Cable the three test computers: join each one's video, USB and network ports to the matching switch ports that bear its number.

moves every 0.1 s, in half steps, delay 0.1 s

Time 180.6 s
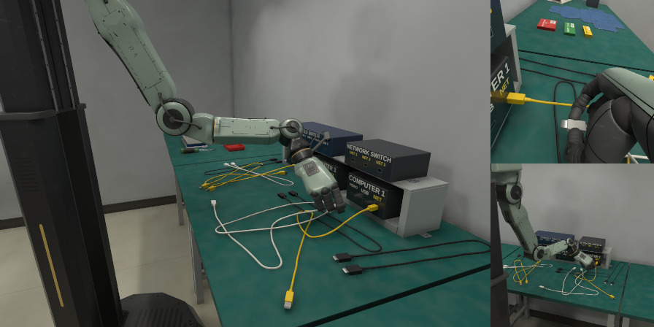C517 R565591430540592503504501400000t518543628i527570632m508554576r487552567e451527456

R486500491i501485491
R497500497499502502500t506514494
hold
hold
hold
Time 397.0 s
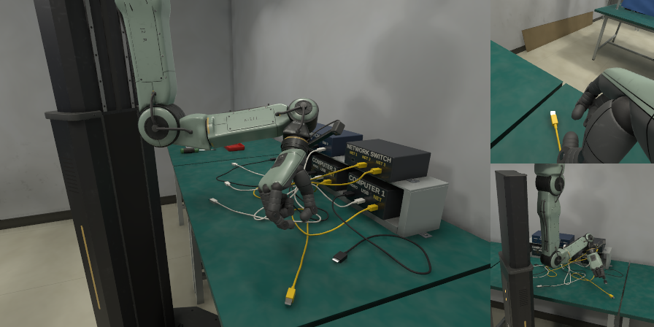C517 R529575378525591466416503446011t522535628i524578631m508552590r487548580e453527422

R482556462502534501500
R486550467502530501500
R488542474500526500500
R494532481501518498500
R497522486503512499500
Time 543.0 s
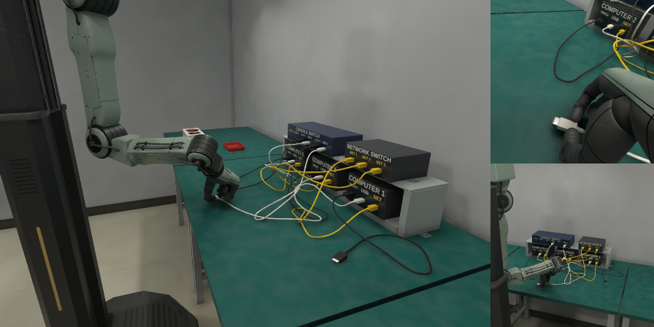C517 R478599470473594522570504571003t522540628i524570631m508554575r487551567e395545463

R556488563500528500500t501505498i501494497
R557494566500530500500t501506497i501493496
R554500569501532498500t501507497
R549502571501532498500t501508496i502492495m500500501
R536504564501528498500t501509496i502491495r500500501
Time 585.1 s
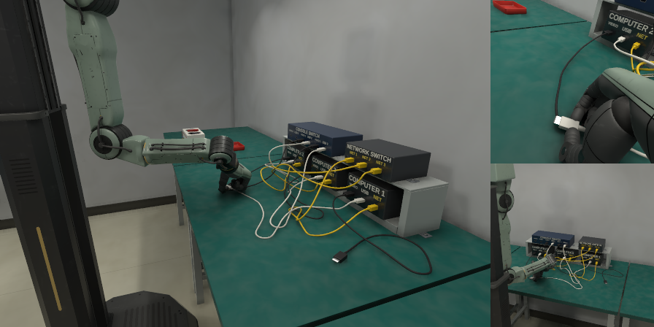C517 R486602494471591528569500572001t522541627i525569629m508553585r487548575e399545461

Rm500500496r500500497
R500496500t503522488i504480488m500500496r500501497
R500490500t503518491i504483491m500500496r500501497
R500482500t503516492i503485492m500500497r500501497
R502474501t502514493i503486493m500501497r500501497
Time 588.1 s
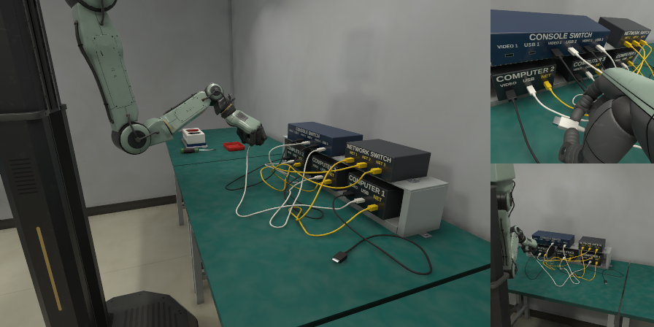C517 R512567529520593530583500444002t523540628i524569630m508554576r487552567e411544469

R547490522497550501500
R547490522497550501500
R550490520499550502500
R556492521500548500500
R560494518500544500500
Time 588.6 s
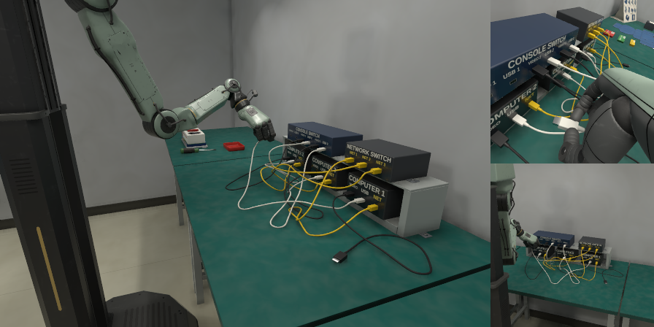C517 R526564535531594517547501412002t523540628i524569630m508554576r487552567e430537489

R561498514499536502500
R558502511499526502500
R546504508499518502500
R532504505499512502500
R516500502
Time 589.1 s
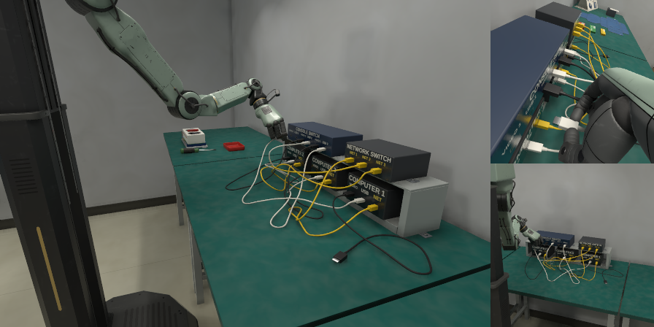C517 R541565538533594507521500402002t523540628i524569630m508554576r487552567e448523504

R504500499
hold
hold
R508500503501502498500
R512500507499502497500
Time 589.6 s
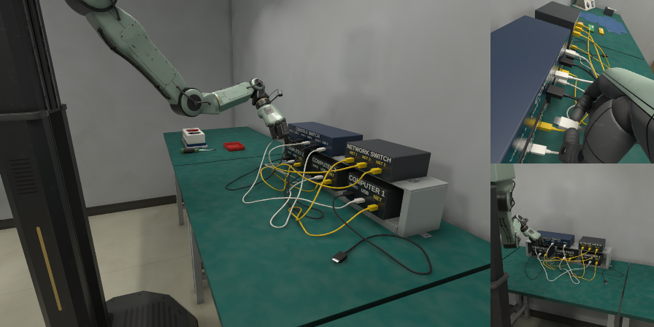C517 R543565538533594507519500402002t523540628i524569630m508554576r487552567e450520506

R516500508499502497500
R517502506499502497500
R513500505499502497500
R509500503
R506500502
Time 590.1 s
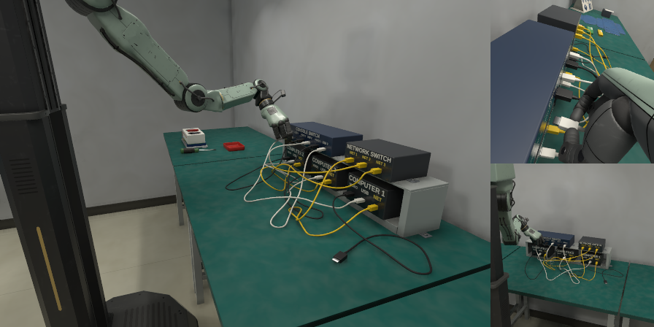C517 R547565539535593505517499402002t523540628i524569630m508554576r487552567e453517508

hold
hold
R504500501498502499500
R506500502
R507498505499502502500
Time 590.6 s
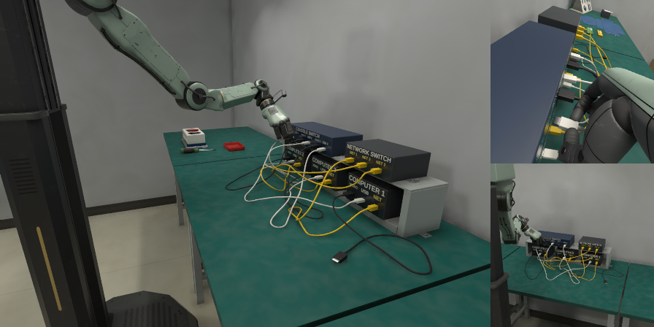C517 R548565540536593504516498401002t523540628i524569630m508554576r487552567e454515509

R509500503
R511500504
R511500504
hold
hold
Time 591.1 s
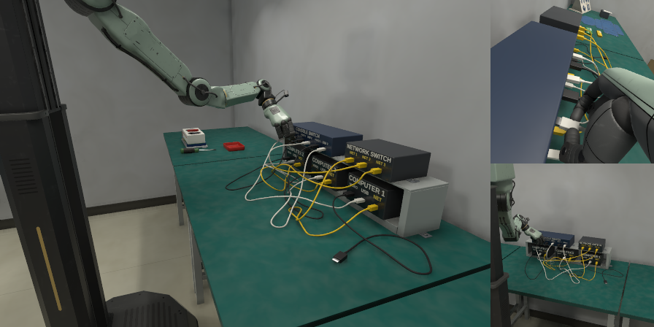C517 R550565540535594503516498401002t522541627i524570630m508554576r487552567e457512511

R508500503
hold
Rt503512495i503488493
R506500502500498500500t503514494i503486492
R506500502502494501500
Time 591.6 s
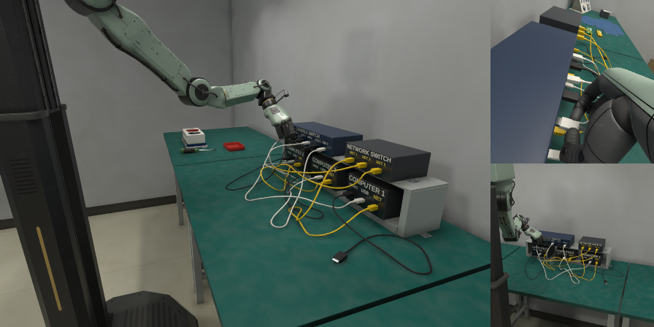C517 R550565540535594504516498401002t522541627i526570630m508554576r487552567e457512511

R505500504502492501500i501485492
R505500504502494501500
R507500505500496500500
hold
R509500505
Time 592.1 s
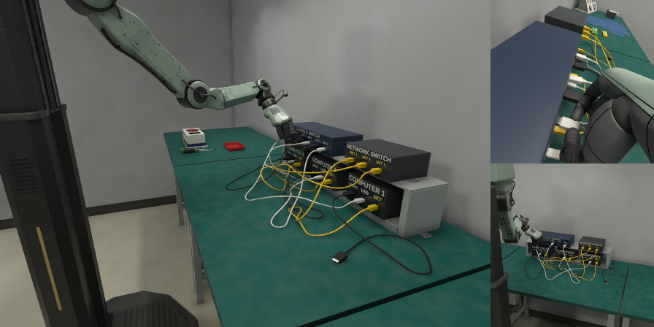C517 R550565540535594506520499402002t522541627i524570630m508554576r487552567e456514509

R511500506500500500500
hold
hold
hold
R506498502
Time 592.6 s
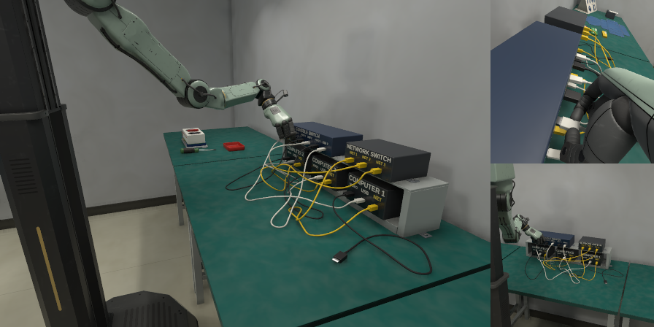C517 R550565540535594506520499402001t521541627i524570630m508554576r487552567e456514510

R504498501501498503500
R504500499501496503500
hold
R506500502
R508500503497498501500
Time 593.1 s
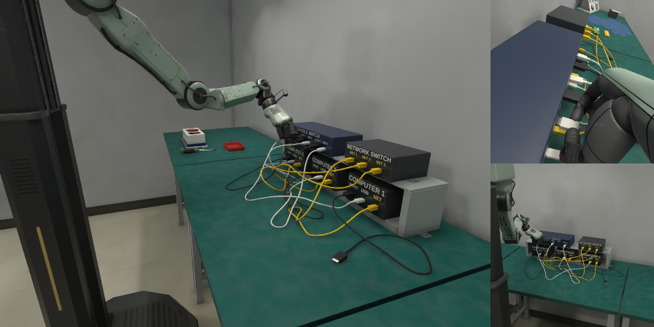C517 R550565540534594507521500402002t522541627i524570630m508554576r487552567e455515509

R509500503
R509500503502500501500
R509500503
R511500506500500500500
R511500506
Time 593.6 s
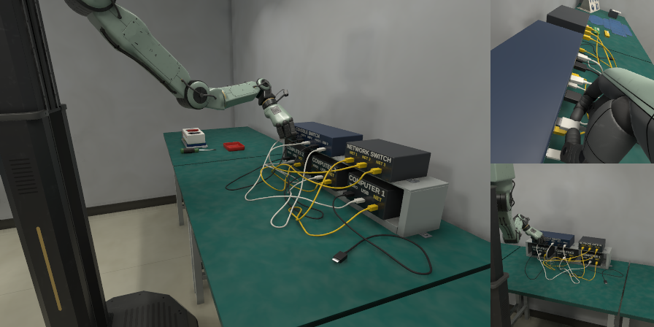C517 R550565540534594507521500402001t521541627i524570630m508554576r487552567e456515509

hold
hold
R511500506500502500500t506521489i504480487r500500501
R512500507500506500500t506524487i505477485
R514500507500506500500t507525486i505476484
R516500508500504500500
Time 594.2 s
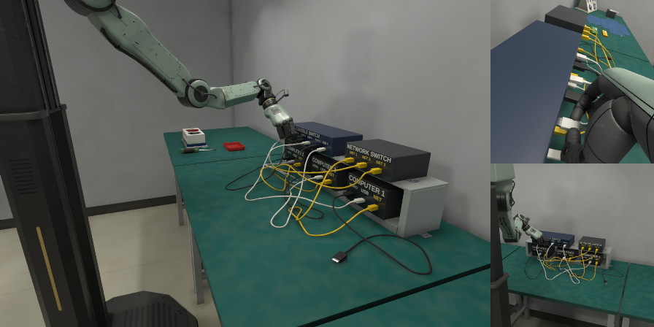C517 R550565540534594506519499402001t520542627i525570630m508554576r487552568e457513510

R517498506500504500500r500500499
R517498506500504500500t505525486i505475484
hold
hold
hold
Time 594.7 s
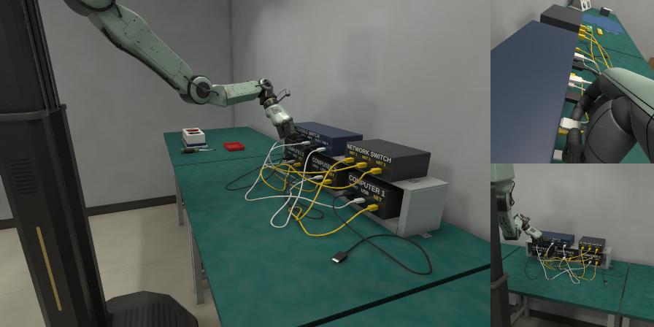C517 R551565541534594505515499401001t519542627i525570630m508554576r487552567e458511511

hold
R515500506500500500500
R517502506501502498500
R519502507501502498500
R521500508500502500500
R523500508500502500500
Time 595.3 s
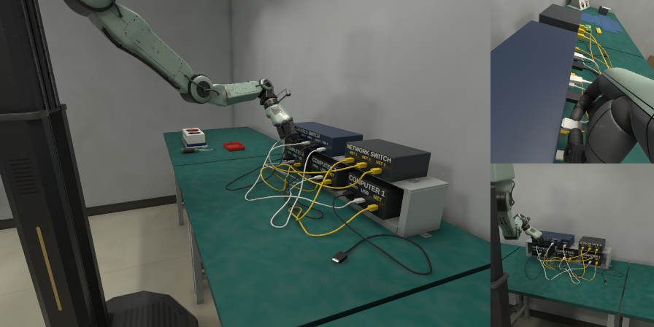C517 R551565541535593505513500401000t517543627i525570630m508554576r487552567e459510512

R523500508501502498500
R523500508
R523500508
R521502508
hold
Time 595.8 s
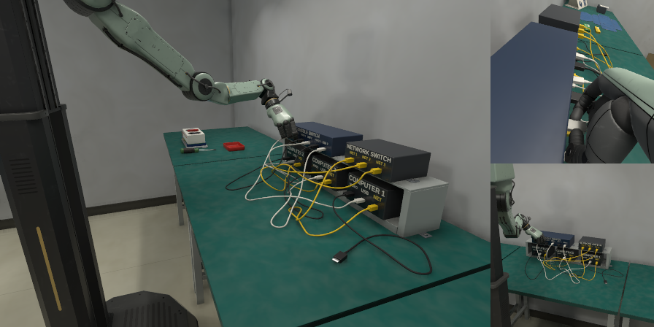C517 R553565541536593504511500401000t516543627i525570630m508554576r487552567e461507513

Rt510521489
R508498507500500500500
hold
Rt510520490i504476485
R506498507t509516493i503480488
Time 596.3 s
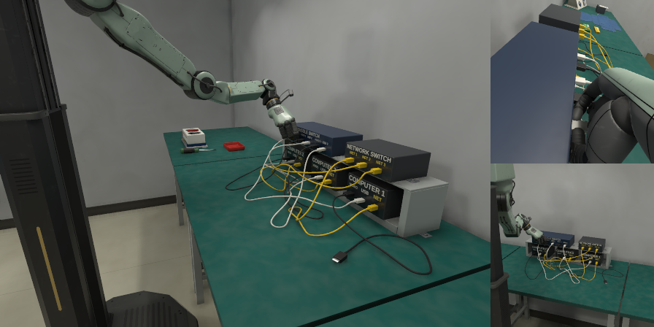C517 R554565541536593504511500401000t515544625i525570630m508554576r487552567e461507513

R502498505499498497500t509513495i503483490
R501500504498496493500t508511496i502484492
R499500502500496489500t508510496i503486492
R499500502501496485500i503487493
R501500503499496485500t507510496
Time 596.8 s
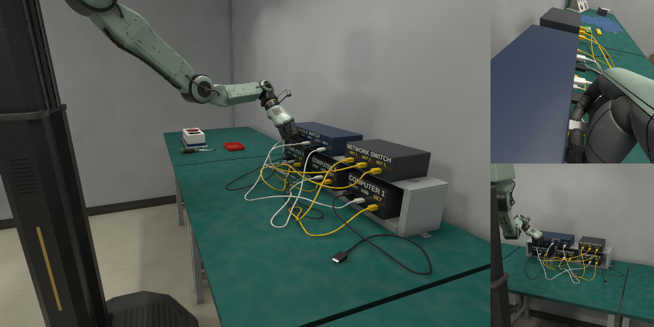C517 R553565541540591504513499401000t517543627i525570631m508554576r487552567e458510512

Rt505509497i500488494
R503496503499498496500
Rt505509497
Ri502489494
Rt505508496
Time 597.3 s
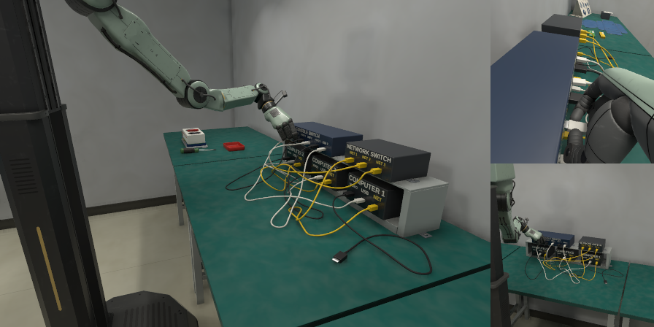C517 R553565541547588505515498401001t517542627i524570631m508554576r487552567e455514510

R503496503502502501500t505508497i502490495
R503496503503504503500t505507497i502491495
R503494503503504503500
R503494503501504503500t505506498
Ri501492496
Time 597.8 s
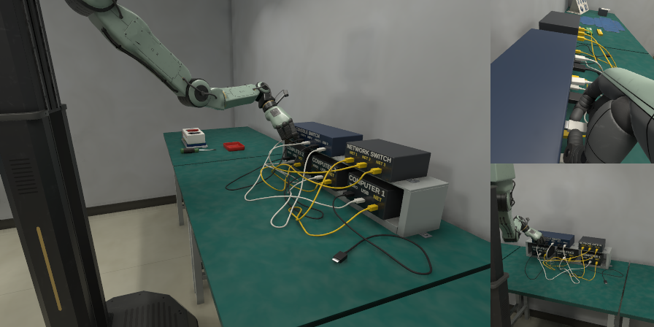C517 R553565541545589505512499401001t517541627i525570631m508554576r487552567e456513511

hold
Rt504506498
hold
R506494502501500503500t504509496i502490494m500500501r500499501
R505494504500498506500t506517491i504482489m500500502r500499502
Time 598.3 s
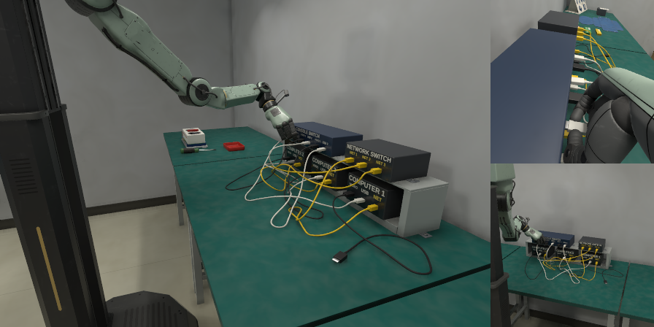C517 R553565541544590505511499401002t517541628i524570631m508554576r487552567e457512511

R505496504498498510500t507525485i505475483
R505496504500496513500m500500499
R505496504500496513500t508525486m500500499r500501499
R506496507499496508500t508524487i505475483
R507496509
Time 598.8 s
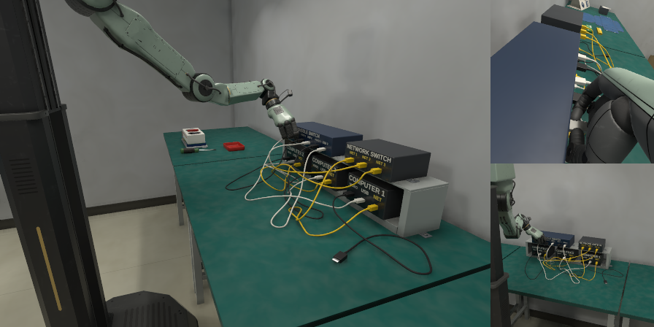C517 R553565541535594505513500401000t516544626i525569631m508554576r487552568e460509512

R509498510
R509498510500498500500
R510498512
R512498513
hold
